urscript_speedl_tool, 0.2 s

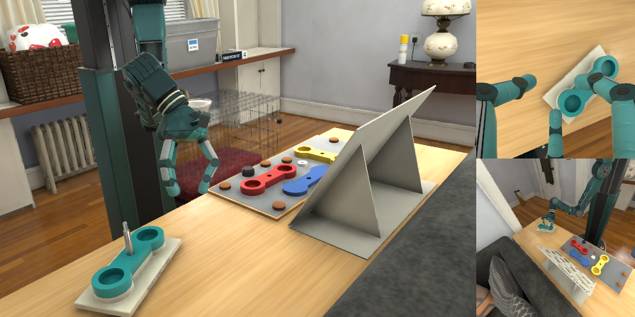R -123 338 678, 0 89 -45, -99 -5 -10, 55, tips 0 -36 152, 31 18 153, -31 18 152. Base. Camera 490, -2 38 92, 100 5 0

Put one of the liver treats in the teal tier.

speedl(in_tool([-0.114, -0.230, -0.098, 0.22, 0.64, -0.55]), a=5)
rq_move(177)
set_thumb([0.000, 0.033, 0.004])
set_index([-0.021, -0.010, 0.004])
set_middle([0.026, -0.015, 0.004])
set_base([0.000, 0.000, 0.00])
